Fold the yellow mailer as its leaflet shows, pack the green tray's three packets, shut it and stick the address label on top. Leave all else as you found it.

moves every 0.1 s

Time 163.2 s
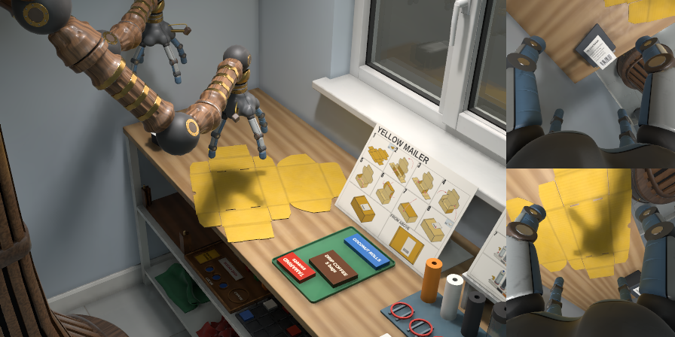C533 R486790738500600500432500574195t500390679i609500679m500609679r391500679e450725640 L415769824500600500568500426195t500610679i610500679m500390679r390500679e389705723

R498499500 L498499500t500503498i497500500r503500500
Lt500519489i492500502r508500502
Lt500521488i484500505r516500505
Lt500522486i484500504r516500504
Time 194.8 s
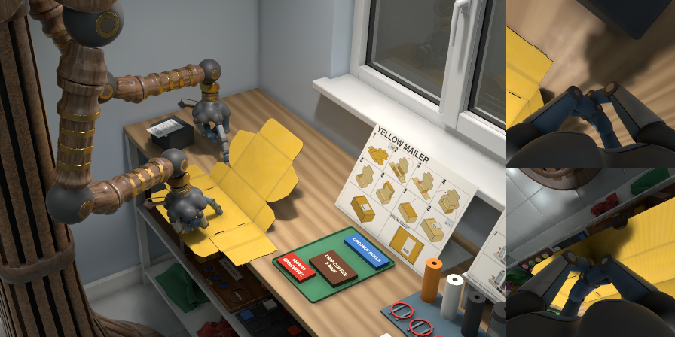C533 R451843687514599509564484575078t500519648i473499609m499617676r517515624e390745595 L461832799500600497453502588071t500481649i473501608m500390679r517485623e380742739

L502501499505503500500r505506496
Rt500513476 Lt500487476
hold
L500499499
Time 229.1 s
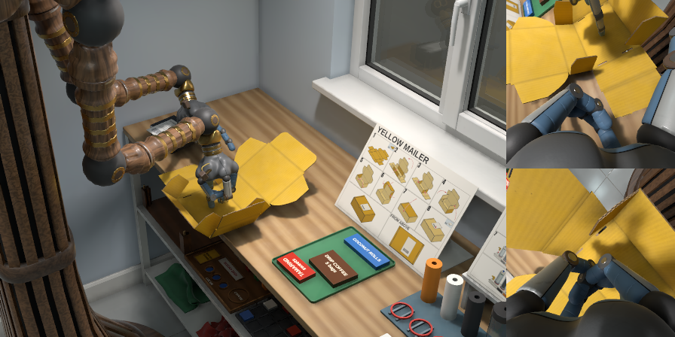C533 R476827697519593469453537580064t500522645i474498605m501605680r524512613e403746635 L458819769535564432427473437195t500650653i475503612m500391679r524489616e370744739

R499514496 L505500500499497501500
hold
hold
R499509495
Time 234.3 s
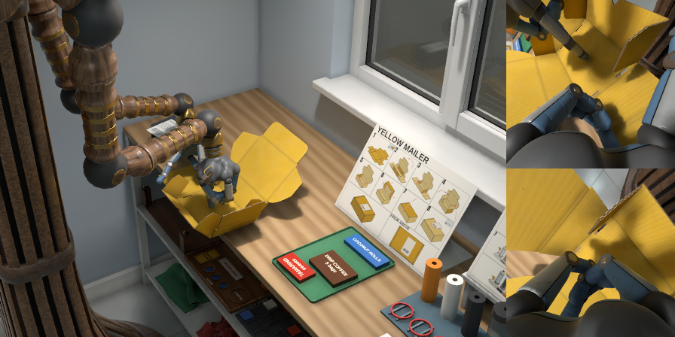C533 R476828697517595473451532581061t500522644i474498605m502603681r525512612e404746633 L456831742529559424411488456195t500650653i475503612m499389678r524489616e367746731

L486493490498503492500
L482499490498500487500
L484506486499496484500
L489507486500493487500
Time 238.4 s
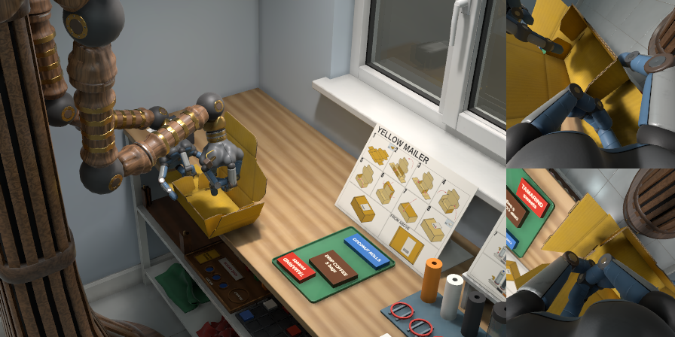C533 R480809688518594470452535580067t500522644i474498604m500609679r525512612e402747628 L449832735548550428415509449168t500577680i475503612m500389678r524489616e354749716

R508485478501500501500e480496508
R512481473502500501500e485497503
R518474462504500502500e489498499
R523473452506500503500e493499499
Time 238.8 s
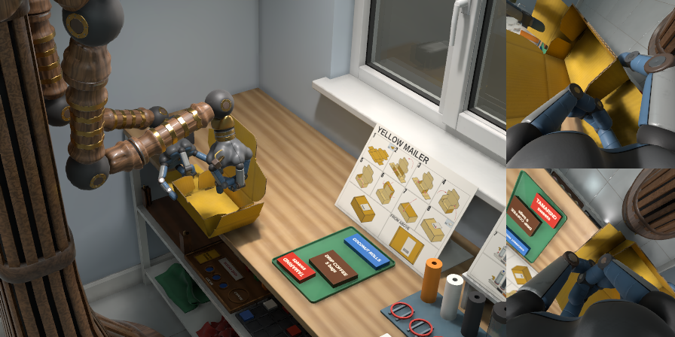C533 R487800674515596476451528582067t500522644i474498604m500609679r525512612e393745630 L449832735548550428415509449168t500577680i475503612m500390679r524489616e354749716

R527480446508501505500e500500499
R530489444509501506500e510502498
R531498444510500506500e519504495
R530505446511500506500e526506492
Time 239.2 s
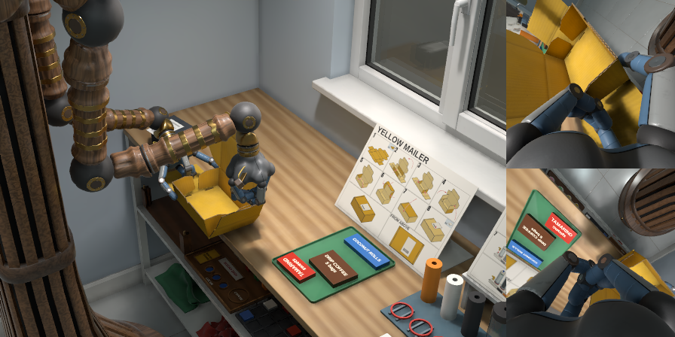C533 R500797651506599491449511585067t500522644i474498604m500609679r525512612e396746629 L449832735548550428415509449168t500577679i475503612m500390679r524489616e354749716

R528511452511500507500e529506489
R520517465510500506500
R507525484508500504500
R498529499506500503500
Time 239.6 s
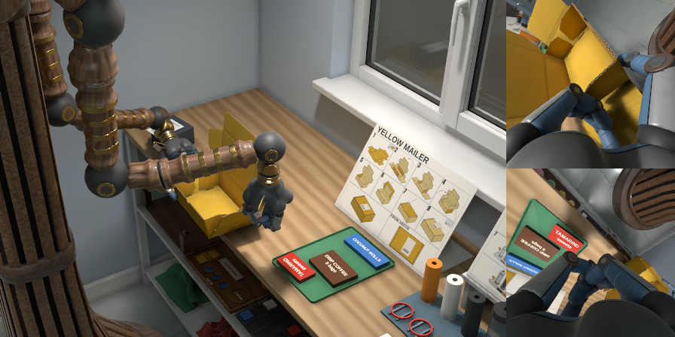C533 R507806640497600505449494586068t500522645i474498604m500609679r525512612e405748626 L450832735548550428414509449168t500577679i475503612m500390679r524489616e354749716

R496528504504500502500
R497520504503500501500
R498509502
R499502500
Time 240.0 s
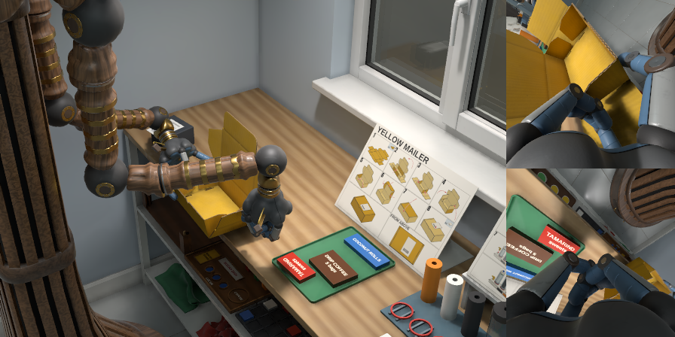C533 R506813641495599509449490585067t500522644i474498604m500609679r525512612e405748625 L449832735548550428415509449168t500577680i475503612m500390679r524489616e354749716

hold
hold
R492499505500501500500
R486498512500502500500
R485494518
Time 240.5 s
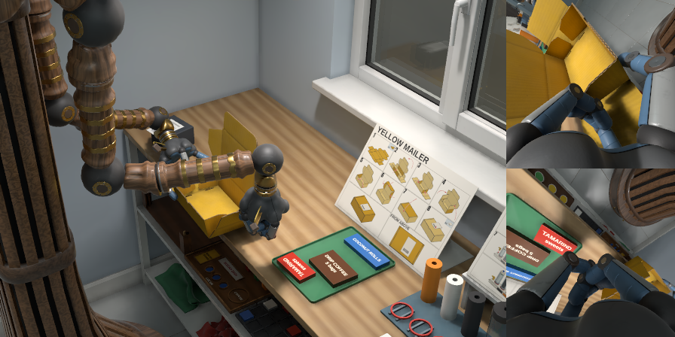C533 R503813644495599509450490586067t500522644i474498604m500609679r525512612e402747627 L450832735548550428415509449168t500577679i475503612m500390679r524489616e354749716

R486490522
R485489523
R486490523i501502508
R486493524
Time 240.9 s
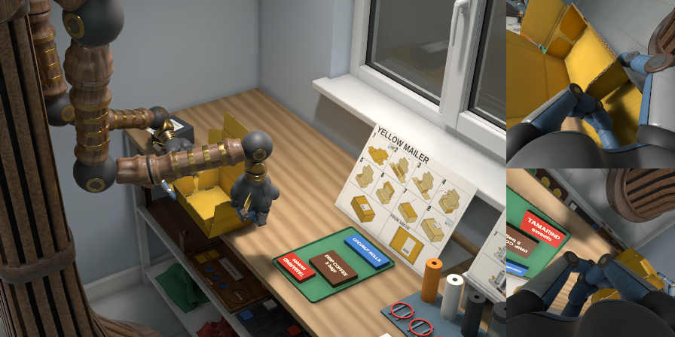C533 R497809654496600509450490586067t500522644i474498604m500609679r525512612e398746629 L449832735548550428414509449168t500577679i475503612m500390679r524489616e354749716

R485496525499500500500
R484498525e491497506
R485499524e491497507
R486502523500500500500
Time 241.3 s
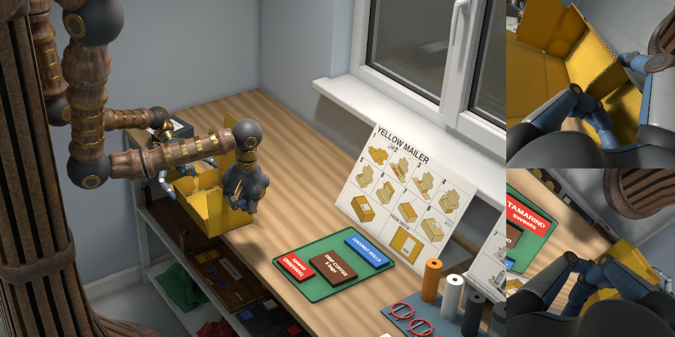C533 R490807665496600507450491586066t500523644i474498604m500609679r525512612e393745631 L449832735548550428415509449168t500577679i475503612m500390679r524489616e354749716

R487506522499500499500i500502507
R489510518499500499500
R490514516499500499500
R492517512498500499500
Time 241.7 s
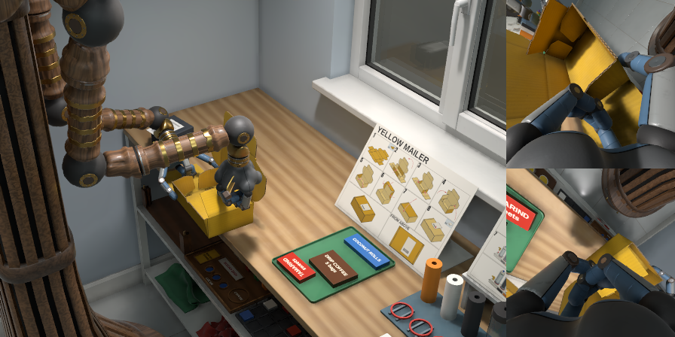C533 R486812674497600506450494587064t500522644i474498603m500606680r525512612e391744632 L449832735548550428415509449168t500577679i475503612m500390678r524489616e354749716

R494519508497500498500e497499503
R496519504496500497500
R498518501497500497500
R499517499498500498500
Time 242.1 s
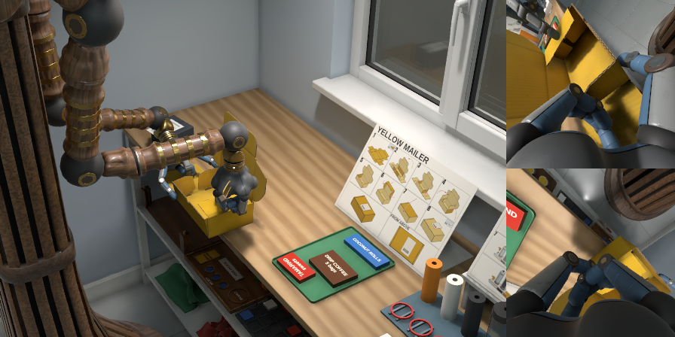C533 R484820676500600501450499587067t500522644i474498603m500609679r525512612e389744632 L449832735548550428415509449167t500576679i475503612m500390679r524489616e354749716

R500516498
R500510498
hold
hold
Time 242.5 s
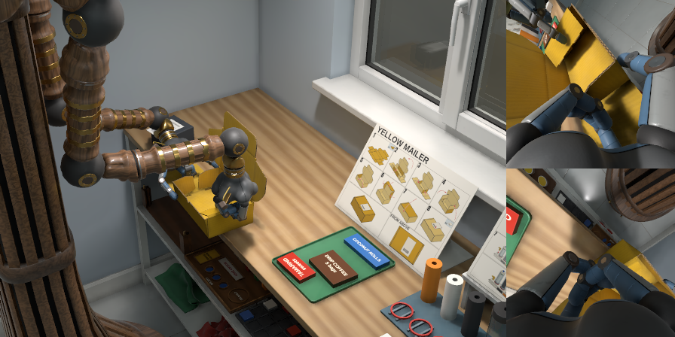C533 R484824676500600501450499587068t500523644i474498603m500611678r525512612e390744632 L449832735548550428415509449167t500576679i475503612m500390678r524489616e354749716

hold
Lt500489498m500499498
hold
Lt500490499
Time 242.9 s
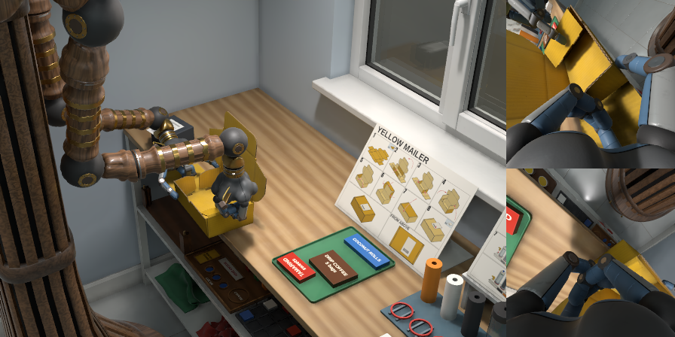C533 R484824676500600501450500587068t500523644i474498603m499611678r525512611e390744632 L449832735548550428414509449164t500570678i475503612m500387676r524489616e354749716

Lt500495500m501504502
Lt500497500m501507502
Lm501507503
hold
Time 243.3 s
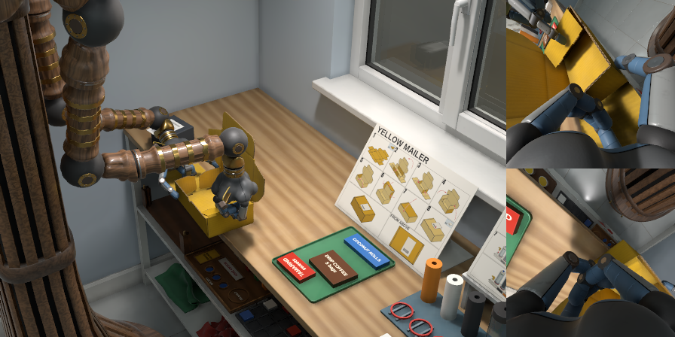C533 R484824676500600500450500587068t500523643i474498603m499611678r525512611e390744632 L449832735548550428414509449161t500570678i475503612m500389677r524489616e354749717

hold
hold
Lt500490498m499508502
Lt500489498m499509502
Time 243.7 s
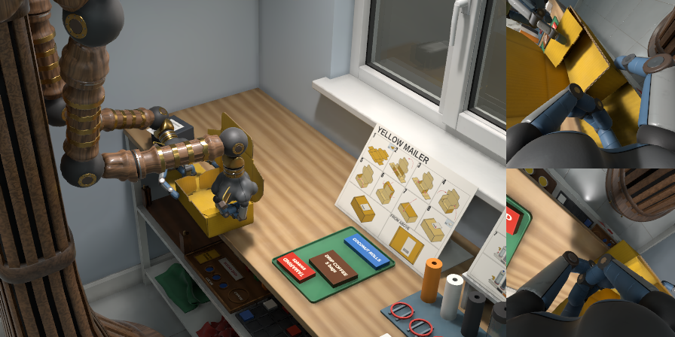C533 R484824676500600500450500587069t500522644i474498603m499611678r525512611e390744632 L449832735548550428414509449160t500570678i475503612m500390677r524489616e354749716

Lm499511503
Lm499512503
Lm499514503
Lm499515504
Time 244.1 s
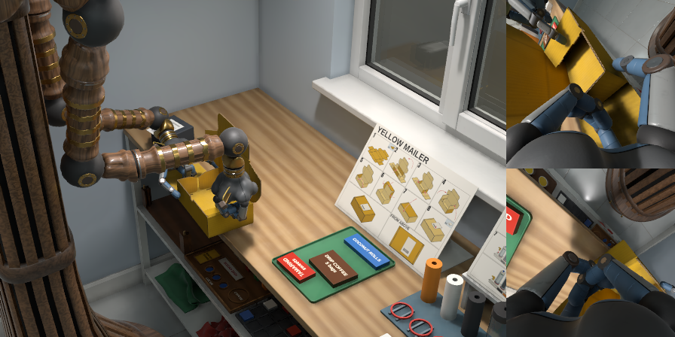C533 R484824676500600500450500587069t500523644i474498603m499611678r525512611e390744632 L449832735548550428414509449152t500566678i475503612m500395678r524489616e354749716

hold
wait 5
L499499499
hold
hold
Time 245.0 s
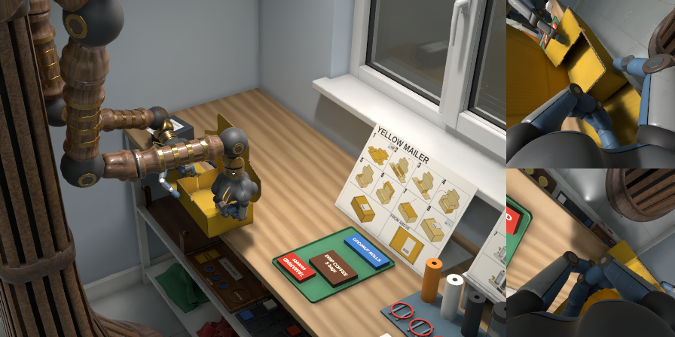C533 R484824676500600500450500587069t500523644i474498603m500611678r525512611e390744632 L449832735549550428415509449151t500567678i475503612m499396679r524489616e354749716

R498506500495501498500
R497511501491501495500
R499510499487501492500e502500499 L499500499
R501507497485500491500e505501499
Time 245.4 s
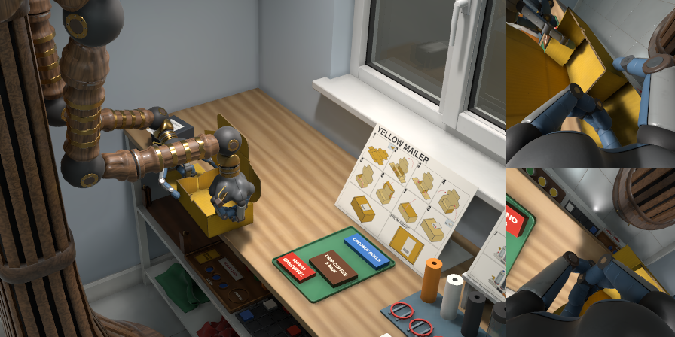C533 R484828675508599486452516586069t500523644i474498603m500611678r525512611e390744631 L449832735549550428415509449151t500567678i475503612m499396679r524489616e354749716

R502504494486500492500e507502497
R503500492488500493500e507503496
R503497491491500495500e506502497
R504496491493500497500e505501498
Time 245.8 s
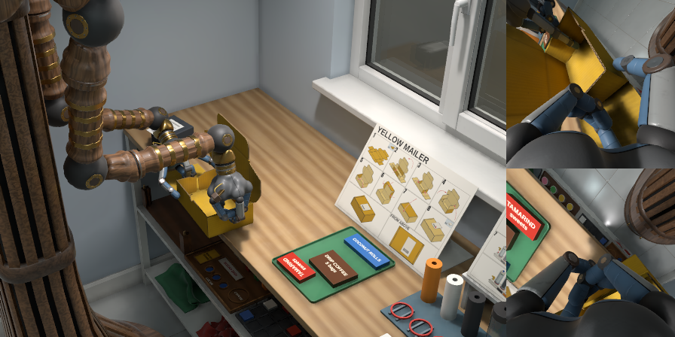C533 R486827672516594471454533582072t500523643i474498603m500615677r525512611e392745630 L449832735549550428415509449151t500567678i475503612m500396679r524489616e354749716

R504495491494500497500e505501498
R504495491494500497500
R505495491494500496500 L499499500
R505497491494500496500
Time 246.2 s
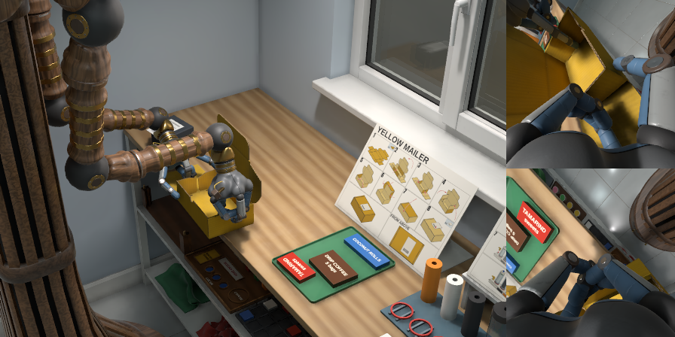C533 R487825670520592465455540580080t500523644i474498603m500623673r525512611e393745629 L449832734548550428415509449151t500567678i475503612m501397679r524489616e354749716

R503501492
R502506494498501499500
R501512495500501501500
R501515496501500501500
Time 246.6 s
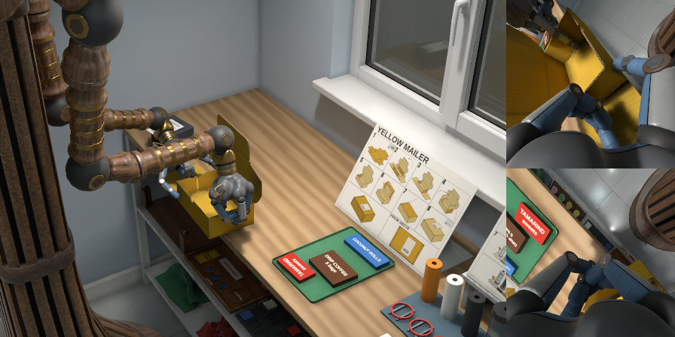C533 R488827669519593467455538581083t500523644i474498603m500625672r525512611e394745629 L449832734548550428414509449151t500567678i475503612m501397679r524489616e354749716

R501511496500500500500
hold
R500506497
hold
Lt500499500m499504500
Lt500498499m498503499
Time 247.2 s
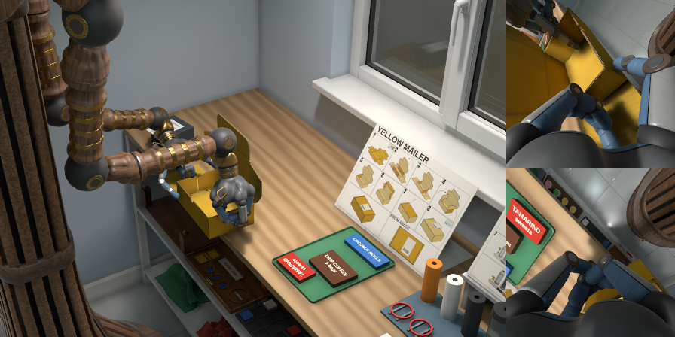C533 R488828669517594471454534582080t500523644i474498603m501623673r525512611e393745629 L449832734548550428414509449151t500568678i475503612m501397679r524489616e354749716

Lm498502499
Lm497505500
Lt500497500m497509502
Lm498513503
hold
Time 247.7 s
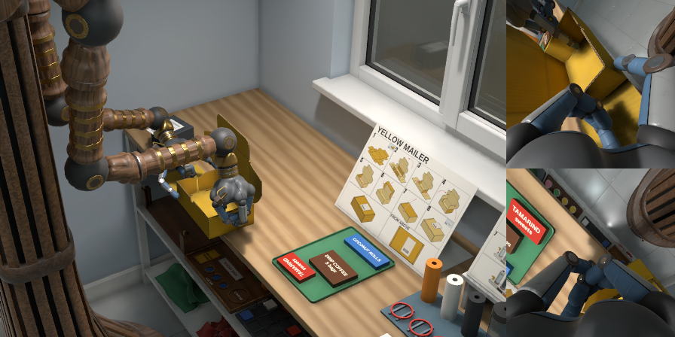C533 R488828669517594471454534582080t500523644i474498603m501622673r525512611e393745629 L449832735548550428414509449151t500569678i475503612m499398678r524489616e354749716

hold
hold
hold
Lt500494499m502509501
Lm502511502
Lm503513503
Lm503516503
hold
Lm501516503
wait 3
Lt500497499m499505501
Lt500493498m498507501
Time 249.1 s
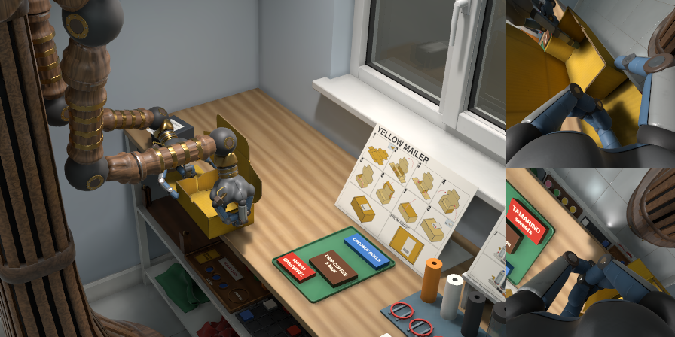C533 R488828669517594470454534582080t500523644i474498603m501622673r525512611e393745629 L449832735548550428415509449151t500570677i475503612m500399678r524489616e354749716

Lt500492498m498510502
Lt500490497m498512502
Lt500489498m499515503
Lt500487498m499516503
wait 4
R498501499494500497500
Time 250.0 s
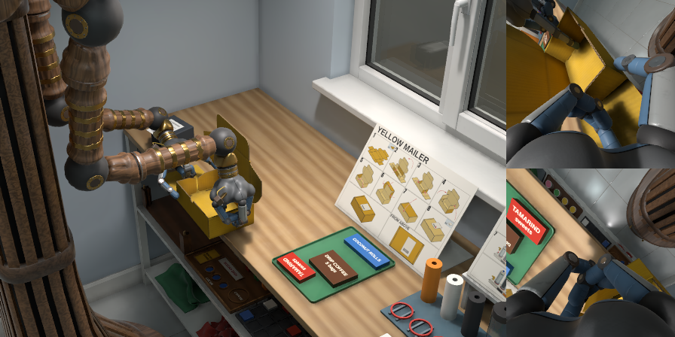C533 R488828669517594470454534582080t500523644i474498603m501622673r525512611e393745629 L449832734548550428415509449150t500568677i475503612m499399678r524489616e354749716

R497497501
R498494501495499497500 Lt500501501m501505501
R499493499 Lt500499501m501508502
R501494495496500498500 Lt500497501m502511503
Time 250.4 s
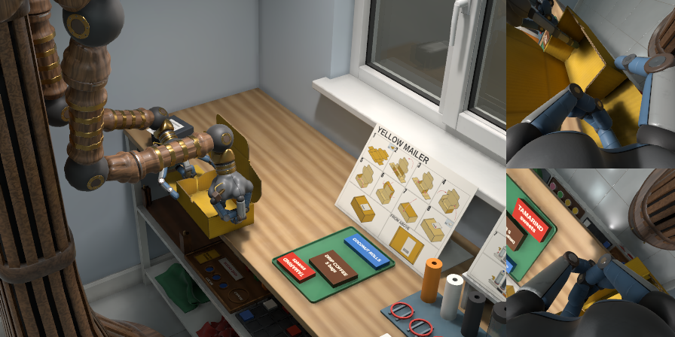C533 R487827670519593468454537580076t500523643i474498603m500619675r525512611e393745629 L449832735548550428414509449151t500570678i475503612m500399678r524489616e354749716

R504497491496500498500 Lt500492499m500514502
R505498489497500498500e502500501 Lt500488498m499514502
R506499489497500499500e501500501 Lm496513502
R506499488497500498500e503501499
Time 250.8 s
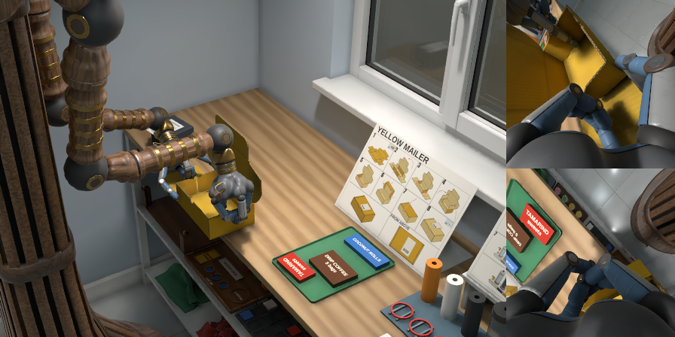C533 R488825668521591465454541579081t500523643i474498603m500623673r525512611e393745629 L449832734548550428414509449150t500571678i475503612m502402679r524489616e354749716

R507498487497500498500e503501498
R507498487497500498500
R507499487496501498500
R504500490
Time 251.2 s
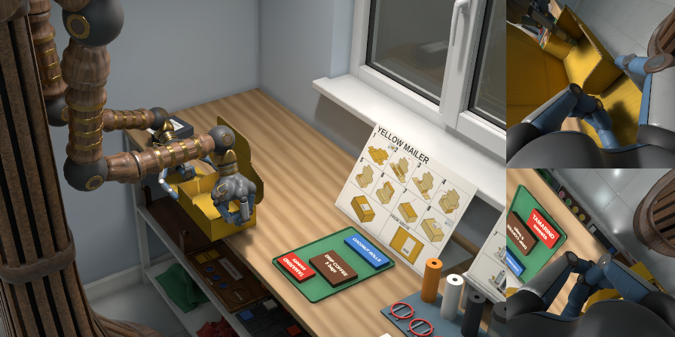C533 R490824664522590462455544578086t500523644i474498602m500629670r525512611e393745629 L449832734548550427414508449150t500571678i475503612m501401679r524489616e354749716

R503500493
Lm501492499
hold
hold
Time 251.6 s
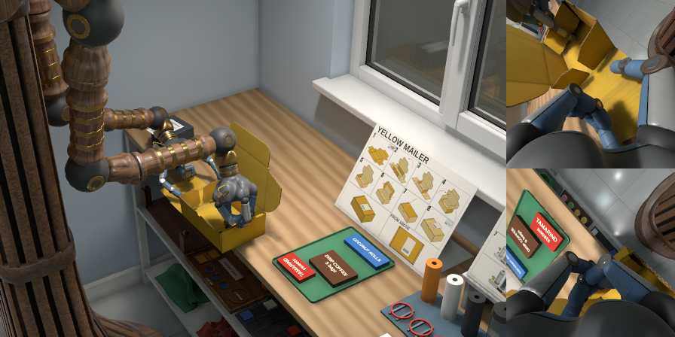C533 R491824663523589460456546577072t500523644i474498602m500615677r525512611e393745628 L449832735548550428414509449134t500560676i475503612m499406680r524489616e354749716

hold
Lm500499499
hold
hold
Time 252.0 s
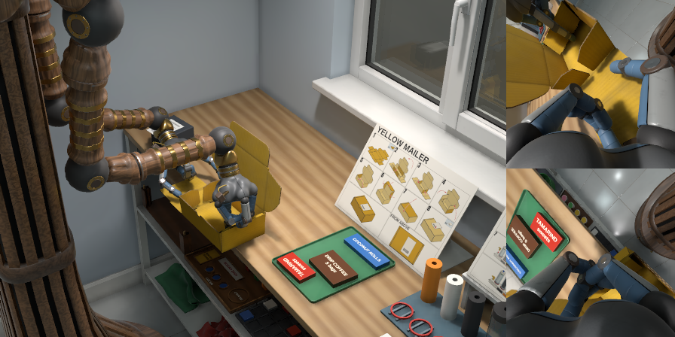C533 R491824663523589460456546577072t500523644i474498603m500614677r525512611e393745628 L449832735548550428415509449137t500560676i475503612m500403679r524489616e354749716

R500500498
L500499499
hold
R500499499
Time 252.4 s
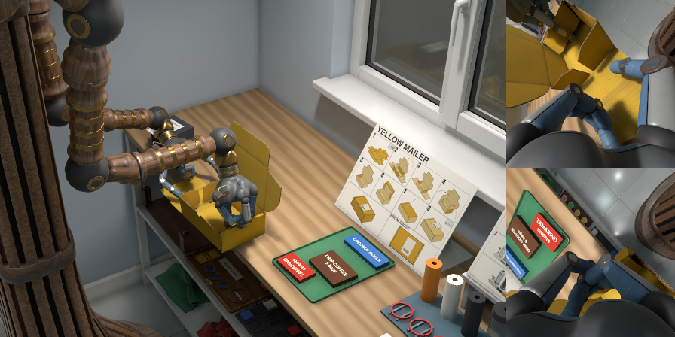C533 R491824663523589461456545577072t500523643i474498603m500614677r525512611e393745628 L449832735548550428415509449137t500560676i475503612m500403679r524489616e354749716

hold
hold
hold
Lt500486501m500500502
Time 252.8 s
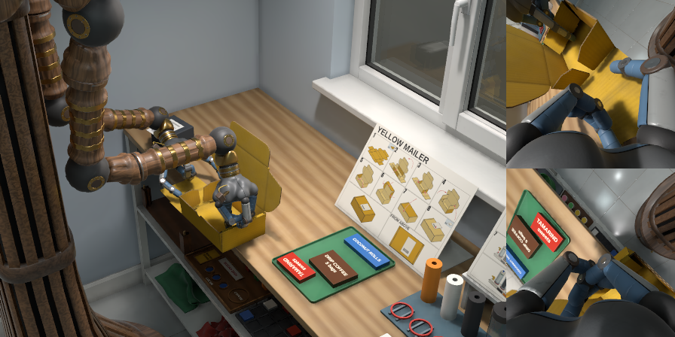C533 R492824663523589460456546577072t500523643i474498603m500614677r525512611e393746628 L449832735548550428414509449137t500560676i475503612m500403679r524489616e354749716

Lt500496506
Lt500495505m500499501
Lt500483497m500496500
Lt500472489m500495500
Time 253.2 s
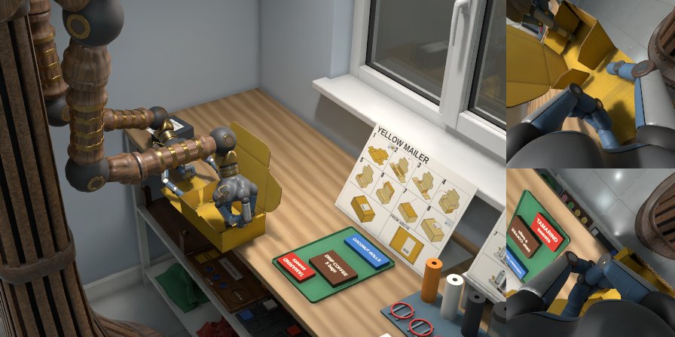C533 R492824663523589460456546577072t500523644i474498602m500614677r525512611e393746628 L449832735548550428415509449128t500550681i475503612m500402680r524489616e354749716

Lt500472488
Lt500476486m500495499
Lt500479488m500495499
Lt500481489m500495499
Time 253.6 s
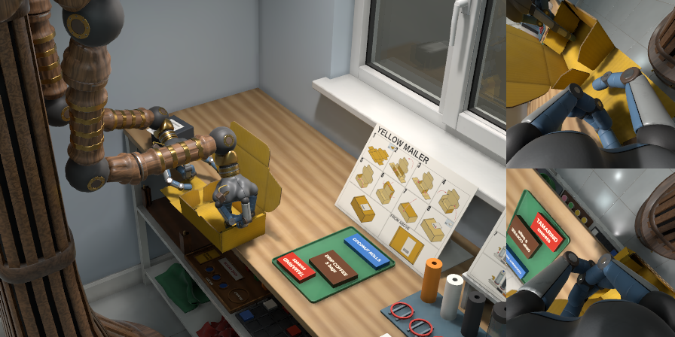C533 R492824663523589460456546577072t500523644i474498602m500614677r525512611e393746628 L449832735548550428414509449100t500515664i475503612m500395680r524489616e354749716

Lt500484491m500496500
Lt500485491m500497500
Lt500486491
L499498501t500487490
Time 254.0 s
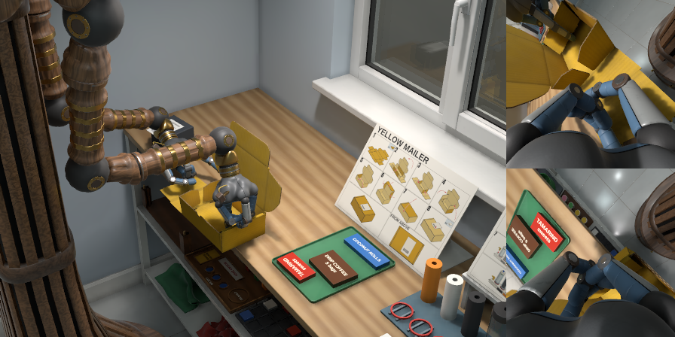C533 R492824663523589460456546577071t500523644i474498603m500614677r525512611e393746628 L449832735548550428414509449085t500495652i475503612m500390679r524489616e354749716

R500501499501499500500 L494493508t500488490
R501501498502499501500 L488488516502501500500t500488489
R501502498503499502500 L480486516512505499500t500487487
R501502498503499502500 L473487511522509499500t500487486r501505498
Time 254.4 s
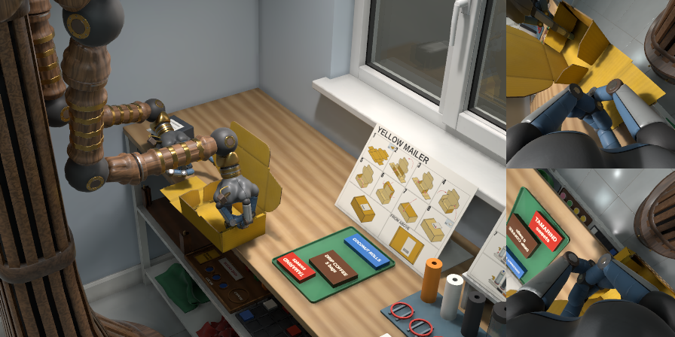C533 R492825662521590463454543578071t500523643i474498603m500614677r525512611e393745628 L444828741546555431413513452075t500485646i474503611m500390679r525488615e351749714

R501503497504499502500 L471489503528512499500t500487484
R502504497504498502500 L473490499531515499500t500488483r501505499
R503505497505498503500i501502508 L478488499531518500500t500488482r501505499
R504505497505498503500 L483486500530520501500
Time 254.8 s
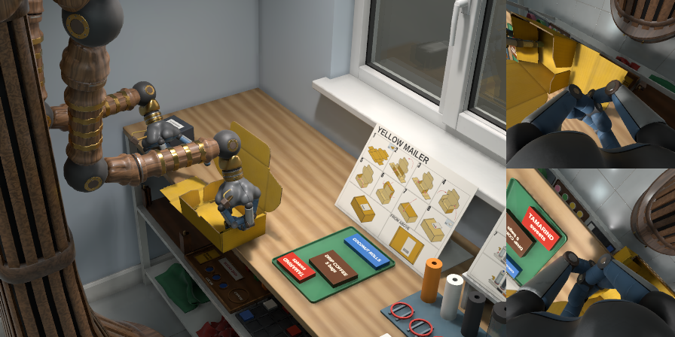C533 R493827662518593470451535579071t500523643i475498602m499613677r525512611e393745628 L432824743534581453406529482072t500482646i474502610m500390679r524487614e339748700

R504506497506497503500 L489485501528523503500t500488482
R503507498507497504500 L494483501525525505500t500487481
R503506498507498505500 L501481501523526507500
R504506497507498504500 L507479499522528509500r502505499
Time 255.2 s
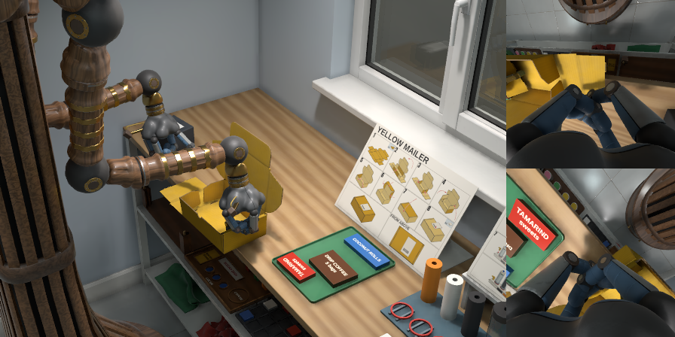C533 R494830662513597480446524580069t500523644i475498602m500612678r525512611e394746628 L428817745516596478406521527071t500481646i474501610m500390679r524487614e333747698

R503507497507498504500 L513478496521528511500
R501507498507498504500 L516478491520527512500t500488480
R501506498506499504500 L520479485520526514500
R501506498506500504500 L523482479521523517500t500487480
